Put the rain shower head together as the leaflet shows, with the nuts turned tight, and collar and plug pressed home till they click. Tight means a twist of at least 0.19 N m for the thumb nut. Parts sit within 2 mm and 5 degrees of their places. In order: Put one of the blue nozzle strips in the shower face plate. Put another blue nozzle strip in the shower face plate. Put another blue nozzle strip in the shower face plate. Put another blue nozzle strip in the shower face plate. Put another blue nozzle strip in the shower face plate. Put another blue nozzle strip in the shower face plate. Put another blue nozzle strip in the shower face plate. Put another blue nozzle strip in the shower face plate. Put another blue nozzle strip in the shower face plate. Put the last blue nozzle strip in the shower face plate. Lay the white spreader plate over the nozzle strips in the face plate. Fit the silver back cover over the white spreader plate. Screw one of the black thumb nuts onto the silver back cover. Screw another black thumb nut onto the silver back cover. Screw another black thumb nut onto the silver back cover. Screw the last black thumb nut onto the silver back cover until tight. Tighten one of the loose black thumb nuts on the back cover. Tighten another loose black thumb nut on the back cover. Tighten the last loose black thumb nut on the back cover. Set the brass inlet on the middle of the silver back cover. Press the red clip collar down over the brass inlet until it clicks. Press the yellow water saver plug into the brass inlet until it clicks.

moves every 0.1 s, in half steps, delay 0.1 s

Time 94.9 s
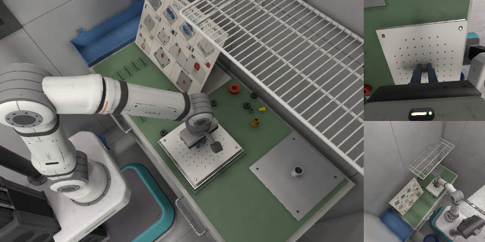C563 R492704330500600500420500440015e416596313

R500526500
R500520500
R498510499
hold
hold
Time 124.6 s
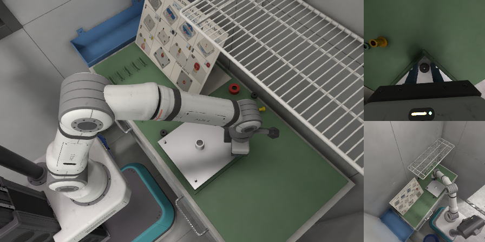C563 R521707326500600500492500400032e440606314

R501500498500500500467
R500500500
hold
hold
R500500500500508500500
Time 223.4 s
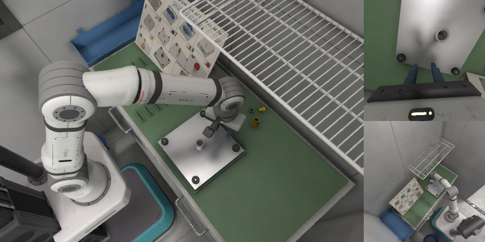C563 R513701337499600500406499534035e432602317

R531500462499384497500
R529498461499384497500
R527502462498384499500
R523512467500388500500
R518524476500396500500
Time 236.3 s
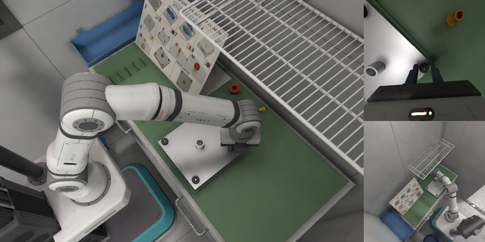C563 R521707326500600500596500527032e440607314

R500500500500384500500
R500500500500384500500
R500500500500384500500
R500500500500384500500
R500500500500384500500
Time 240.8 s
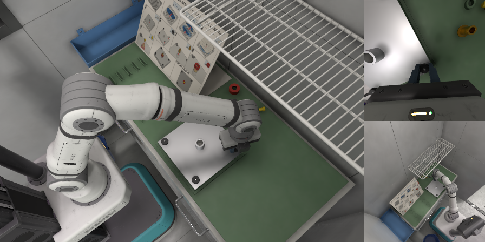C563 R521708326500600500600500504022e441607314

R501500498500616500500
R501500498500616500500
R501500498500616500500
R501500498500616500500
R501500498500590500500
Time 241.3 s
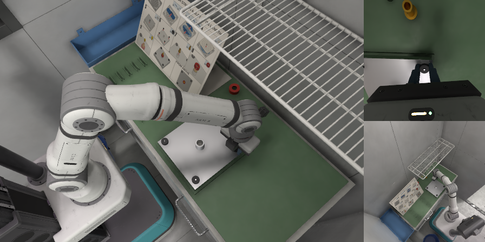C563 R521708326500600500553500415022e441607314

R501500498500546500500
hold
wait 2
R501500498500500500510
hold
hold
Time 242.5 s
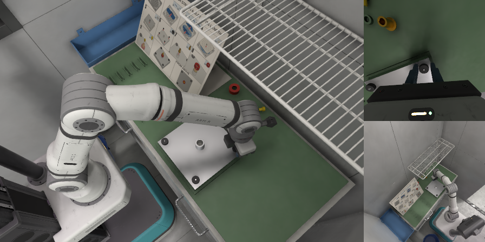C563 R521708326500600500540500408032e441607314

R500500500500394500500
R499500497500384500500
R498500499500382500500
R500500500500382500500
R500500500500382500500
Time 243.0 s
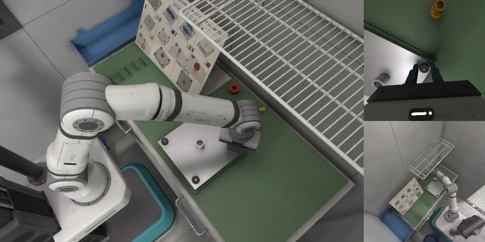C563 R521708326500600500599500486032e441607314

R500500500500382500500
R500498500500382500500
R500498500500384500500
R500500500500384500500
R500500500500382500500
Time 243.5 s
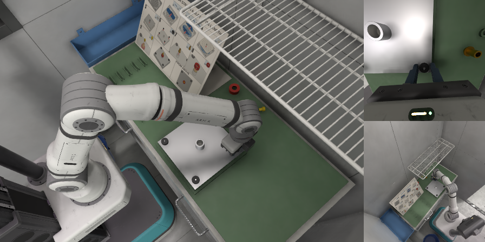C563 R521708326500600500551500586032e440607314

R500500500500382500500
R500500500500382500500
R500500500500382500500
R500500500500382500500
R500500500500384500500
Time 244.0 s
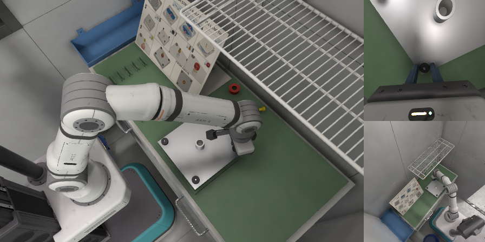C563 R521708326500600500458500591032e441607314

R498500499501384498500
R500500500501382498500
R500500500500382500500
R500500500498382499500
R500500500500382500500
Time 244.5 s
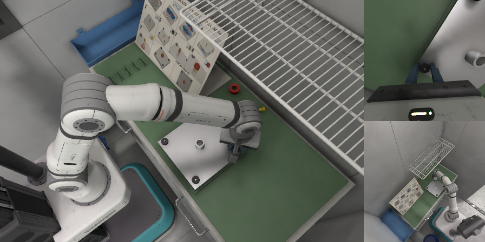C563 R521708326500600500400500496032e441607314

R500498500500408500494
R501500498500454500500
hold
hold
R500500500500500500494
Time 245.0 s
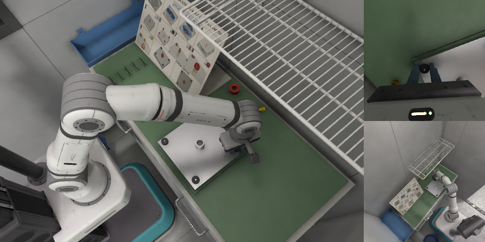C563 R521708326499600500406499465026e441607314

hold
R499500502501500498494
hold
R499500502500528500500
R499500502500574500500
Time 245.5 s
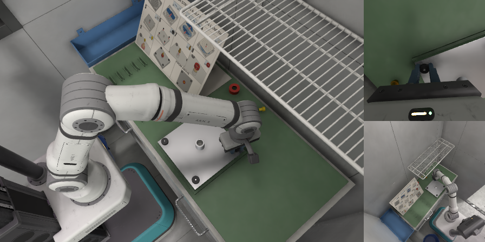C563 R521708326500600500404500472022e440607314

R499500502500610500500
R501500503500622500500
R502500501502624501500
R502500501502624501500
R502500501502624501500
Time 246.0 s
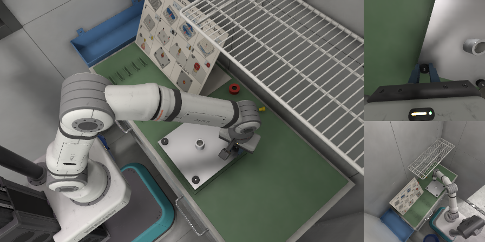C563 R521708326500600500436500577022e440606314

R502500501502624501500
R502500501502624501500
R503500499501624503500
R503500499501624503500
R503500499500626500500
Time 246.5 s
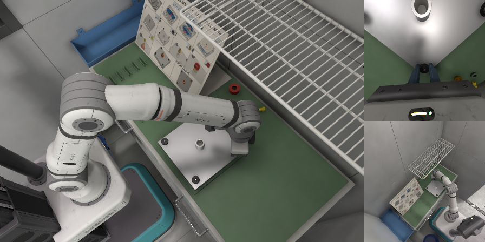C563 R521708326499600500541500591022e441607314

R503500499500626500500
R503500499500624500500
R503500499500624500500
R503500499500624500500
R501500498500598500500
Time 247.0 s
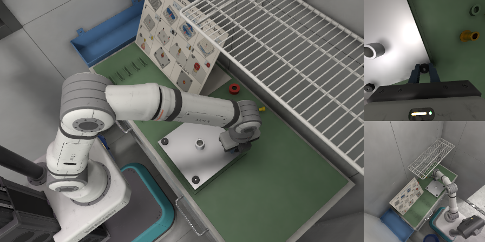C563 R521708326500600500599500514022e441607314

R501500498500550500500
hold
hold
R501500498500538500500
R501500498500566500500
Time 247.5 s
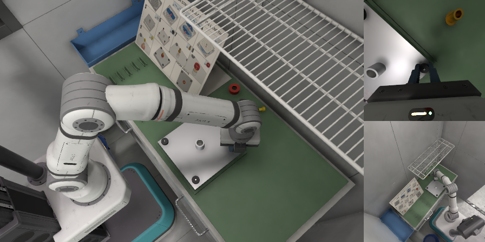C563 R521708326500600500597500476023e440607314

R500500500500552500500
hold
R502500501
R502500501500502500504
hold
hold
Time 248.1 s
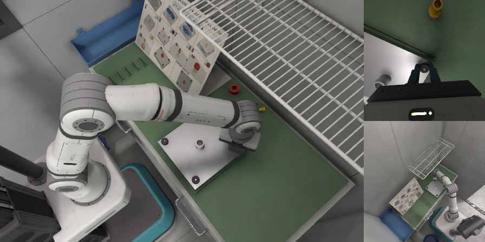C563 R521708326500600500592500462023e441607314

R502500501500500500510
R502500501500500500509
hold
hold
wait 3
R500486500500478500500
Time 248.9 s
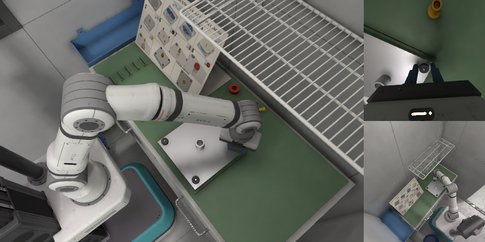C563 R521708326500600500593500463032e441607314

R498472499500452500500
R492466493500426500500
R483470486500406500500
R474482481500392500500
R467492477500388500500
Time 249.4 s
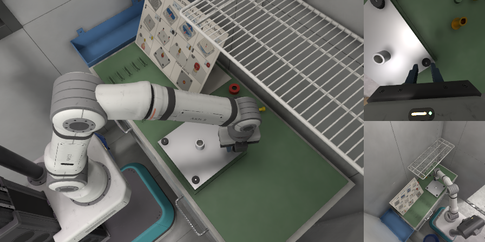C563 R517701323500600500592500540032e436604313

R464498474500388500500
R465498472500388500500
R464500474500386500500
R464500474500386500500
R463500471500388500500
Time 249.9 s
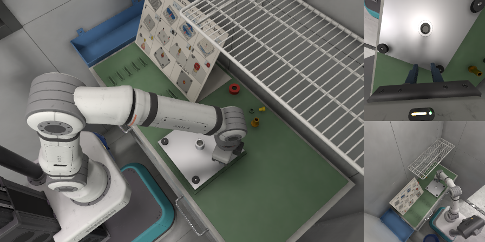C563 R509701317500600500523500597032e428600310

R465498472500388500500
R464498474498386499500
R464500474498386499500
R462500473500386500500
R465500472500388500500
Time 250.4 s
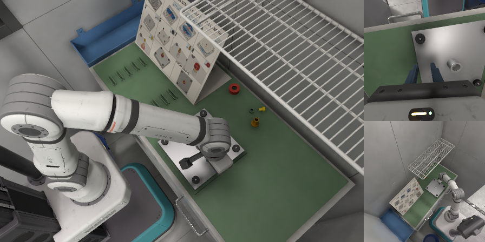C563 R499701310500600500428500570032e419597307

R465498472500388500500
R464498474498386499500
R464498474498386499500
R466502474500388500500
R473510479500390500500
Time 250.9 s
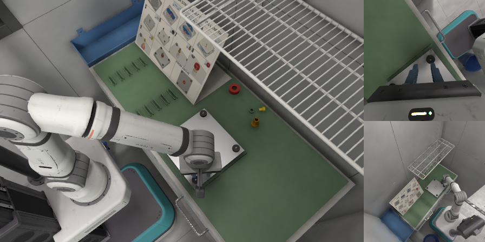C563 R490701303500600500403500475032e411595306

R478520484500396500500
R488526492498414499500
R497528497500438500500
R500518500500466500500
R500506500
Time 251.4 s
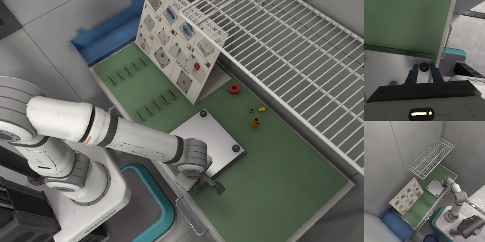C563 R487707300500600500441500420032e412595305

hold
hold
R500500500500500500468
hold
hold
hold
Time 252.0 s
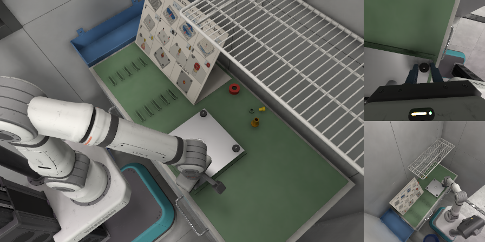C563 R487707301500600500441500420023e412595305

hold
hold
R500500500500508500500
R500500500500548500500
R500500500500590500500
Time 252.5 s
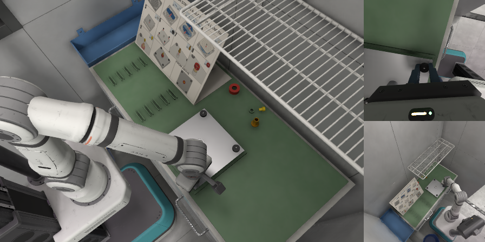C563 R487707301500600500424500435022e412595305

R501500498500612500500
R501500498500616500500
R499500497502616501500
R499500497502616501500
R499500497499616502500
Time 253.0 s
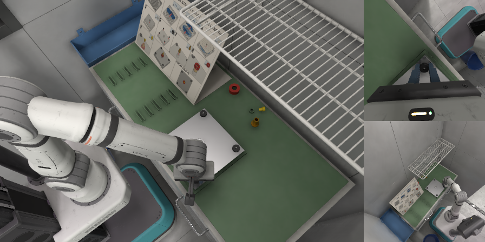C563 R487707301501600500406500534022e412595305

R498500499499616502500
R498500499501616503500
R498500499501616503500
R498500499502616501500
R498500499502616501500
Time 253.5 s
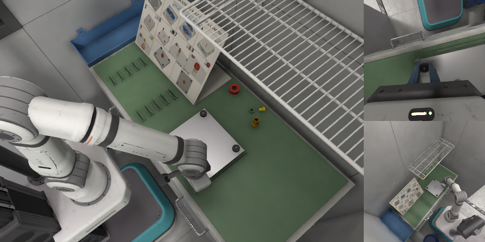C563 R487707300500600500473500596022e412595305

R498500499501616503500
R498500499501616503500
R498500499502616501500
R498500499500616500500
R498500499500616500500
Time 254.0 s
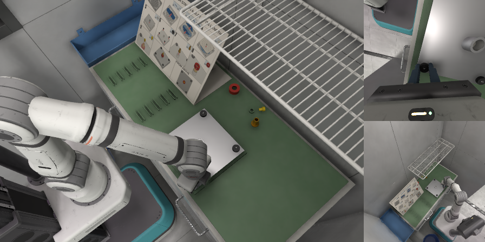C563 R487707300500600500571500571022e412595305

R498500499502616501500
R498500499502616501500
R498500499500616500500
R500500500500616500500
R500500500500616500500
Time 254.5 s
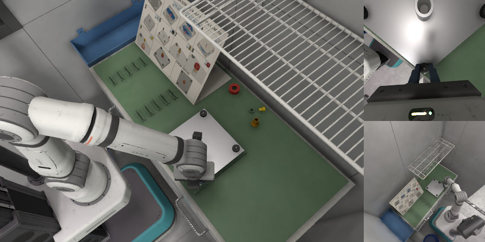C563 R487707300500600500593500463022e412595305

R500500500500616500500
R500500500502616501500
R500500500502616501500
R500500500500608500500
R500500500500568500500
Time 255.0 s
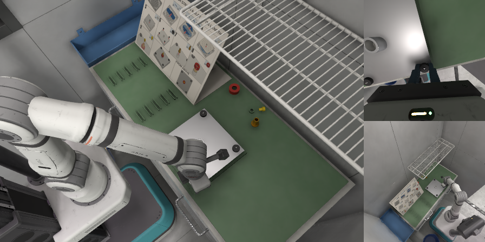C563 R487707300500600500526500403022e412595305

R500500500500526500500
hold
hold
R500500500500500500510
hold
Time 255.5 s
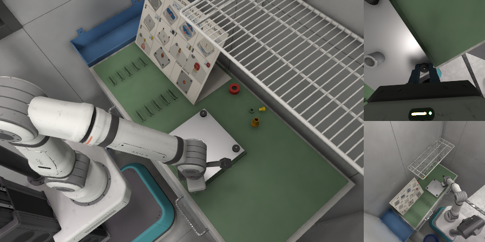C563 R487707300500600500515500401022e412595305

hold
hold
R500500500500492500500
R500500500500452500500
R500500500500410500500
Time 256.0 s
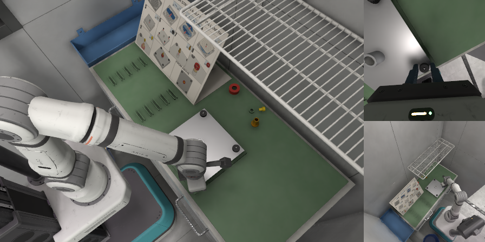C563 R487707300500600500537500407032e412595305

R500500500500390500500
R500500500500386500500
R500498500500384500500
R500498500500384500500
R500500500500384500500
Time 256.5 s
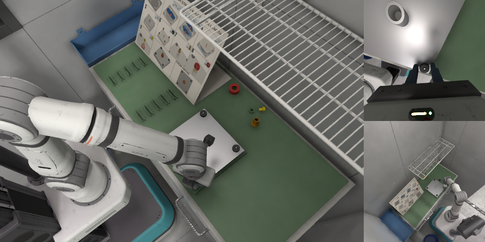C563 R487707300500600500597500475032e412595305

R500500500500384500500
R500500500500384500500
R500500500500384500500
R500500500500384500500
R500500500500384500500
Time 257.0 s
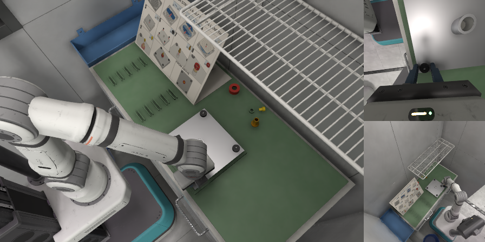C563 R487707301500600500561500579032e413595305

R500500500500384500500
R500500500500384500500
R500500500500384500500
R498500499500384500500
R500500500501384498500
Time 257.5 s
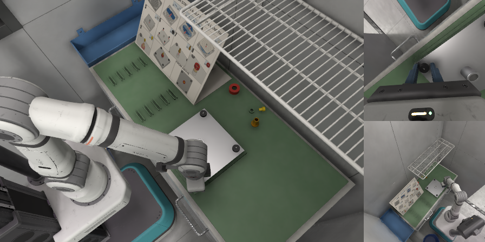C563 R487707301499600500471500596032e413595305

R500500500501384498500
R501500498498384499500
R501500498498384499500
R500500500500384500500
R500500500500384500500
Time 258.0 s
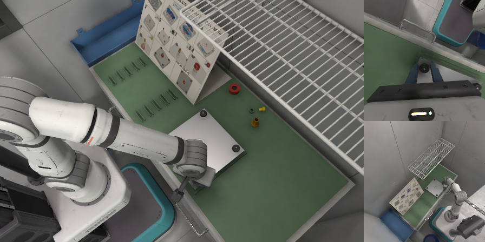C563 R487707300500600500402500522032e413595305

R500500500500384500500
R500498500501384498500
R500498500501384498500
R498500499500392500468
R500500500500432500500
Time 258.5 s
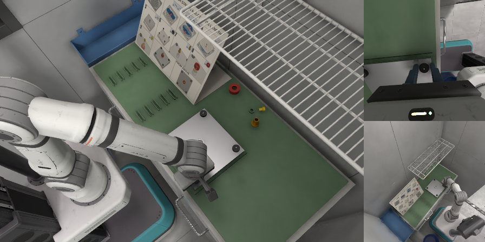C563 R487707300500600500432500427032e413595305

R500500500500474500500
hold
R498500499500508500500
R498500499500548500500
R500500500500590500500
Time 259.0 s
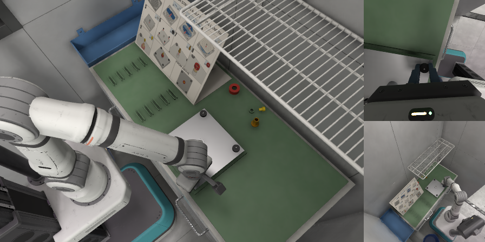C563 R487707300500600500424500435022e413595305

R500500500500612500500
R500500500500616500500
R500500500500616500500
R500500500500616500500
R500500500500616500500
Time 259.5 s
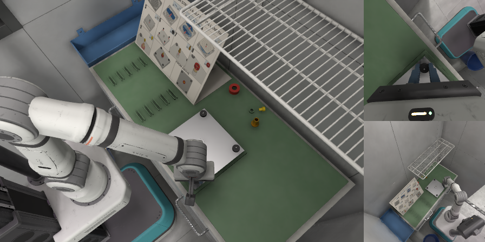C563 R487708300500600500403500523022e413595305

R500500500500616500500
R500500500502616501500
R500500500502616501500
R500500500502616501500
R500500500502616501500
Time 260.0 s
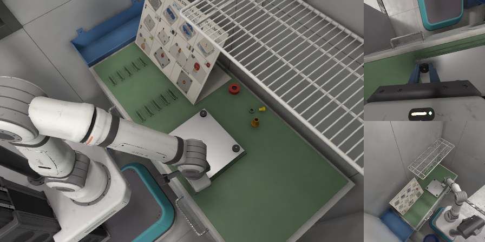C563 R487708300500600500483500598022e413595305

R500500500502616501500
R500500500502616501500
R500500500502616501500
R500500500502618501500
R500500500502616501500
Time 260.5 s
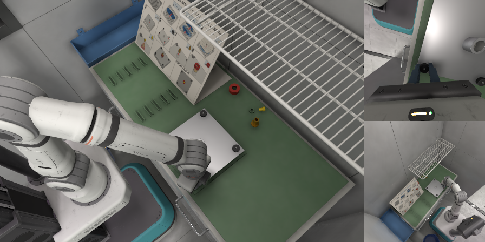C563 R487708300500600500570500571022e413595305

R500500500502616501500
R500498500502616501500
R500498500502616501500
R500500500500616500500
R498500499500616500500
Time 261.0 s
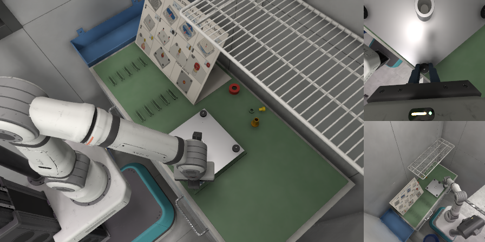C563 R487708300500600500593500464022e413595305

R498500499500616500500
R498500499500616500500
R498498499500616500500
R498498499500608500500
R498498499502570501500
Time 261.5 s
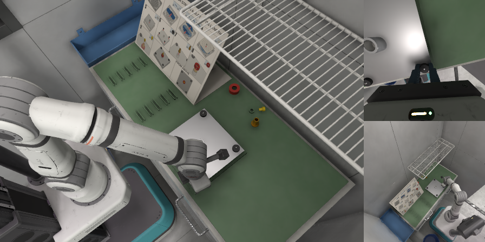C563 R487708300500600500526500404022e413595305

hold
R500498500500504500500
hold
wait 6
R500498500500500500510
hold
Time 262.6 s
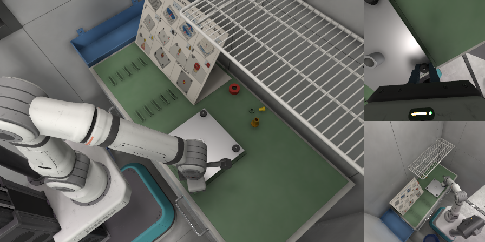C563 R487708300500600500515500401022e413595305

hold
hold
R500500500500474500500
R500500500500430500500
R500500500500398500500
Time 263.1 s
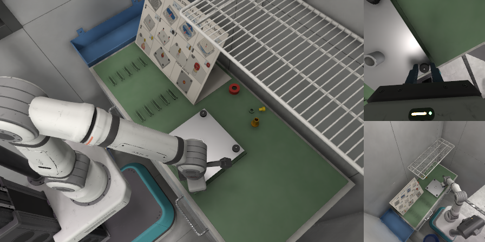C563 R487707300500600500528500404032e413595305

R500500500500386500500
R498498499500384500500
R498498499500384500500
R500500500500384500500
R500502500500384500500
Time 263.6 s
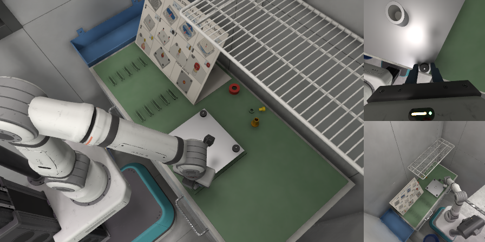C563 R487707300500600500599500485032e413595305

R500500500500384500500
R500500500500384500500
R500500500500384500500
R500500500500384500500
R500498500500384500500
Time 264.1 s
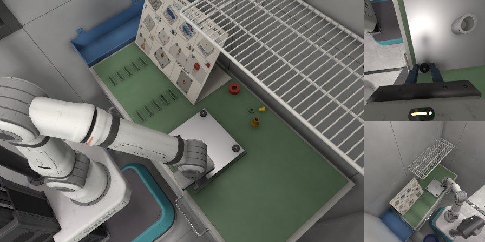C563 R487708300500600500569500572032e413595305

R500498500500384500500
R500500500500384500500
R500500500501384498500
R500500500501384498500
R500500500498384499500
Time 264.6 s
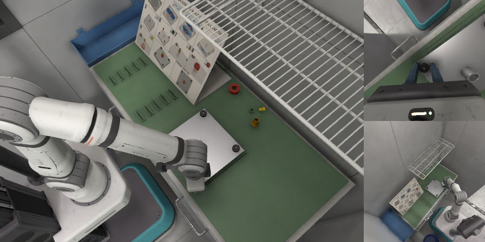C563 R487707301500600501461500592032e412595305

R500500500498384499500
R500500500500384500500
R500500500500384500500
R500500500500384500500
R500500500500384500500
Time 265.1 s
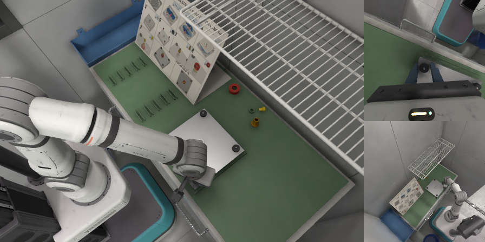C563 R487708301500600500402500522032e413595305

R500500500500384500500
R500500500501384498500
R500500500501384498500
R498498499500410500468
R500498500498454499500
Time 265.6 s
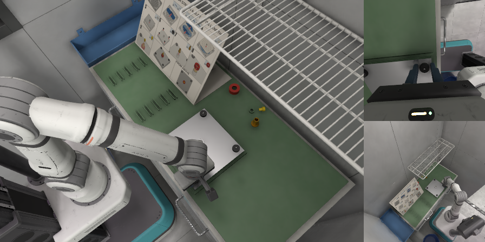C563 R487708301500600500432500427032e413595305

hold
R500500500
hold
hold
R500500500502526501500
R500500500502570501500
